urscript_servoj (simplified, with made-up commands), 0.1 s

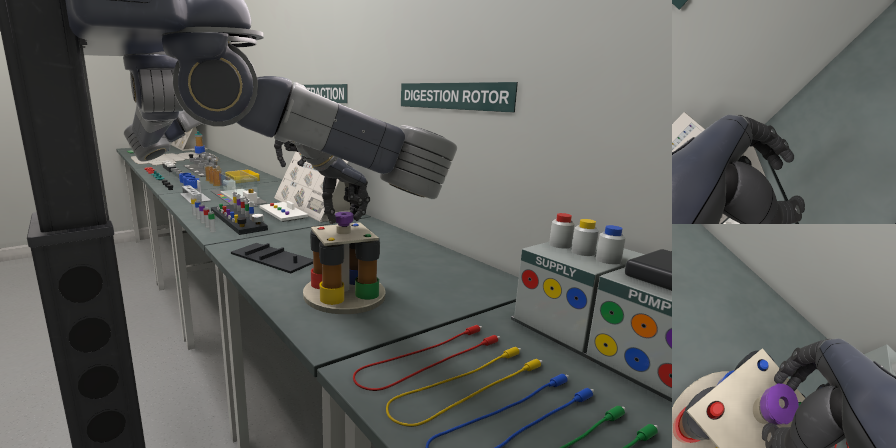R joints 19 68 -93 116 32 -97 88, 399 -6 971, -1 -1 -100, 100 6 -1, 42, tips 14 18 124, 25 75 125, 6 76 125, -10 42 57, -22 41 52. L joints 86 64 -70 106 68 -77 2, 454 379 1033, 0 0 -100, -99 16 0, 36, tips 15 -21 124, 24 -72 126, 6 -73 125, -10 -40 66, -21 -39 60. Torso joints 628. Base. Camera -102 -842 1245, 48 83 -29, 87 -50 -1
right: servoj([0.3375, 1.1867, -1.6259, 2.0292, 0.5548, -1.7008, 1.5293])
right: rq_move(143)
right: set_thumb([0.014, 0.018, 0.124])
right: set_index([0.025, 0.075, 0.125])
right: set_middle([0.006, 0.076, 0.125])
right: set_ring([-0.010, 0.042, 0.057])
right: set_little([-0.022, 0.041, 0.052])
left: servoj([1.5054, 1.1226, -1.2303, 1.8508, 1.1806, -1.3435, 0.0263])
left: rq_move(158)
left: set_thumb([0.015, -0.021, 0.124])
left: set_index([0.024, -0.072, 0.126])
left: set_middle([0.006, -0.073, 0.125])
left: set_ring([-0.010, -0.040, 0.066])
left: set_little([-0.021, -0.039, 0.060])
set_torso([0.628])
set_base([0.000, 0.000, 0.0000])

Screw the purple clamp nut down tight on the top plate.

right: servoj([0.5542, 1.2414, -1.6780, 2.0710, 0.6818, -1.2915, 1.0477])
right: rq_move(137)
right: set_thumb([0.014, 0.017, 0.124])
right: set_index([0.023, 0.077, 0.125])
right: set_ring([-0.010, 0.040, 0.063])
right: set_little([-0.021, 0.040, 0.055])
left: servoj([1.5055, 1.1221, -1.2306, 1.8490, 1.1810, -1.3428, 0.0244])
left: set_ring([-0.010, -0.041, 0.065])
